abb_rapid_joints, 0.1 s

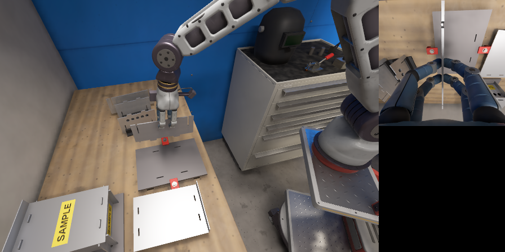R joints -11 33 92 2 47 -112, 888 122 165, 13 5 -99, -52 85 -2, 0, tips 18 -5 146, 18 8 146, -18 7 145, -18 -5 145. Torso joints 432. Base. Camera 676 532 606, 20 -67 -71, -96 -29 0
MoveAbsJ [-10.6,32.8,92.2,2.1,47.4,-112.2], vmax, fine, tool0;
g_MoveTo 0.0;
Set_thumb [18.5,-4.5,145.6];
Set_index [18.4,7.5,145.7];
Set_middle [-18.4,6.9,145.5];
Set_ring [-18.4,-5.3,145.2];
Set_torso [432.4];
Set_base [0.0,0.0,0.0];

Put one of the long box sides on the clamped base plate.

MoveAbsJ [-10.6,35.7,94.5,2.5,42.3,-112.5], vmax, fine, tool0;
g_MoveTo 0.5;
Set_thumb [18.4,23.7,126.6];
Set_index [18.4,-31.8,116.2];
Set_middle [-18.4,-31.8,116.4];
Set_ring [-18.4,31.1,117.9];
Set_base [-0.1,0.1,0.0];
